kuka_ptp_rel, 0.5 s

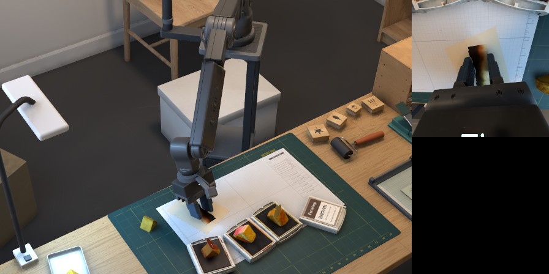R joints -1 71 53 24 45 113, 621 21 782, 22 29 -93, 80 -60 -1, 28. Camera 1789 246 2117, -73 -13 -67, -19 98 1

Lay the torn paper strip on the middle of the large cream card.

PTP_REL {A1 0.03, A2 0.03, A3 -0.05, A4 0.03, A5 0.00, A6 -0.01}
GRIP(43.4)
